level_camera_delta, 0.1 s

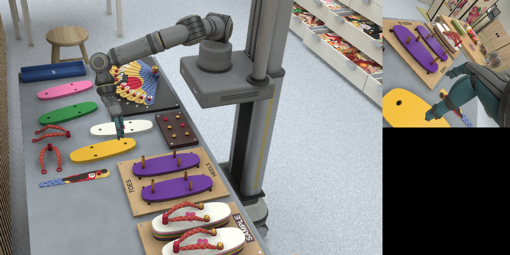R -207 875 1163, 0 100 -2, 41 -1 -91, 81, tips 13 -11 103, 18 85 105, 3 90 105. Base. Camera 984, 3 60 80, 100 -5 0

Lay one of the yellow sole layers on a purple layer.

R449522519500497499500t500499500i500504498m500500500 B500500500
